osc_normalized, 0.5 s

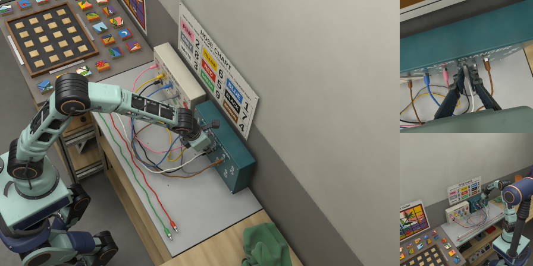R 592 -230 142, 42 -3 -91, -8 -100 -1, 14. Base. Camera -12 -875 1543, 37 42 -83, 81 -58 6

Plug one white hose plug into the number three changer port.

[0.094, -0.005, 0.013, -0.011, -0.044, -0.017, 1.00, 0.000, 0.000, 0.000]
